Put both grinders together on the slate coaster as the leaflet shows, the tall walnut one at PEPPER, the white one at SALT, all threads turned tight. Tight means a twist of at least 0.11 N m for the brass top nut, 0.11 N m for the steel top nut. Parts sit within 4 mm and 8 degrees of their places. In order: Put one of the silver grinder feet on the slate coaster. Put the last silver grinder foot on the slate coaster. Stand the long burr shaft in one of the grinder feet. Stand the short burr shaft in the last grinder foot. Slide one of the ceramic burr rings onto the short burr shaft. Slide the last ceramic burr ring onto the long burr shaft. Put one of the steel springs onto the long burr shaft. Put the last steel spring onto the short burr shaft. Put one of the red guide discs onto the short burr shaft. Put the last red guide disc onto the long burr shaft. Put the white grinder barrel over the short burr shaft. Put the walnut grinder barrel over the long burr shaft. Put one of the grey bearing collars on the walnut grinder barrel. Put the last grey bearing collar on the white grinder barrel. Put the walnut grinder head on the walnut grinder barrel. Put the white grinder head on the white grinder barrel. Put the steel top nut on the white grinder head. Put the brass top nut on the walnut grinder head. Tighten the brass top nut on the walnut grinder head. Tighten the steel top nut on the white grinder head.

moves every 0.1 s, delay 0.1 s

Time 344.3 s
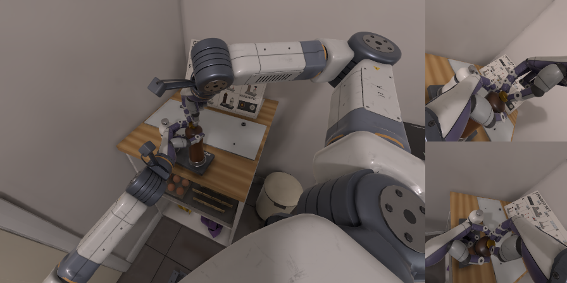C547 R483584355500600500459500591012t514535624i524560625m507564629r490540566l479539559e576541349 L484595355582508557557501418041t516484624i524431625m507426626r490457556l478459551e412619245 E463547

R501499501500449501500t500499500m499495497
R500500502500449501500
R499500502500450501500m500499499
R500500502500451502500e503503498
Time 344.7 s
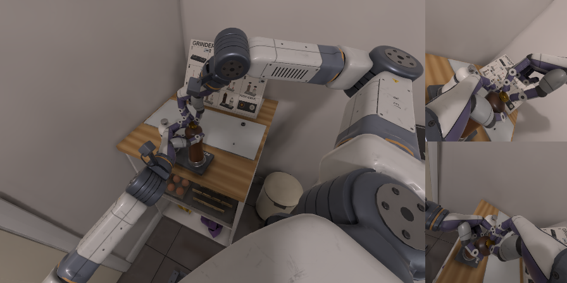C547 R483583355501600499411501546009t516535625i524559625m506559626r490540566l479539559e586546344 L483595355581509557558501418041t516484624i524431625m507426625r490457556l478459551e411619245 E463547

R500500502500451502500
R500500502500449501500
R499500502500446500500
R499501502500444500500e465498519
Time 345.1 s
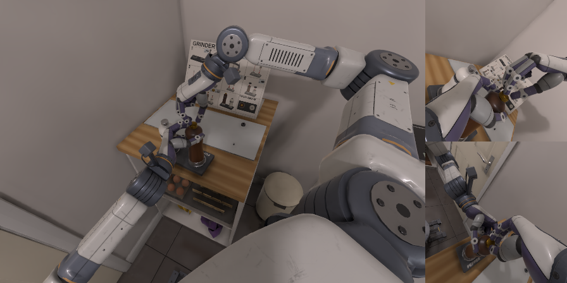C547 R483584355501600500402501479009t516535625i524559625m506559625r490540566l479539559e584548345 L483596355581509557558501418041t516484624i524431625m507426625r490457556l478459551e411619245 E463547

R498501502500441501500
R499501501500441500500
R499501500500445500500e452499517
R499500500500465499500
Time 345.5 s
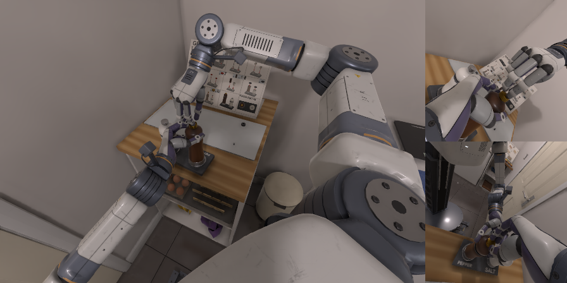C547 R483583355500600500447500415009t516535625i524559625m506559625r490540566l479539559e568548353 L483595355581509557558501418041t516484624i524431625m507426625r490457556l478459551e412619245 E463547

R500500501500486499500
R501501501
hold
hold
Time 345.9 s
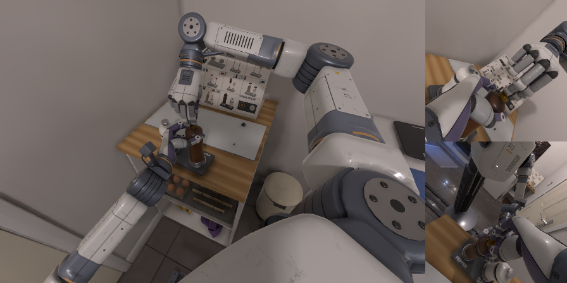C547 R483584355500600500476500403009t516535625i524559625m506559625r490540566l479539559e560548355 L483596355581509557557501418041t516484624i524431625m507426625r490457556l478459551e412619245 E463547

R499508500
R500514500500504500500
R501514501500523500500
R502513503500544499500e540504487
